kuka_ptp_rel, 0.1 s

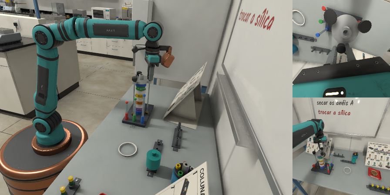R joints 0 9 78 0 93 -23, 747 -3 250, 0 0 -100, -38 92 0, 26. Camera 855 -831 588, -12 87 -49, 98 18 7

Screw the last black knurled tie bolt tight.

PTP_REL {A1 -0.02, A2 -0.01, A3 0.01, A4 0.02, A5 0.03, A6 2.53}
GRIP(18.0)
